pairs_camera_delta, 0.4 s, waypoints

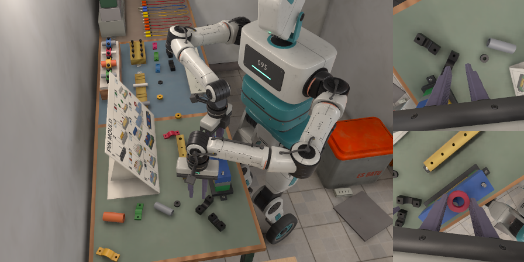R 66 51 1285, -1 68 73, 58 -59 56, 47. L 4 215 1202, 0 69 73, -100 -7 7, 31. Base. Camera 1110, 0 -69 -73

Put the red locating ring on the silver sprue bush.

R: position x=+13 y=+12 z=-11 rotation rx=-0.4 ry=+0.1 rz=+0.0 grip=-10 | L: position x=+0 y=+0 z=+0 rotation rx=+0.1 ry=+0.0 rz=-0.1 | base forward=+0 left=+0 turn_left=+0.0
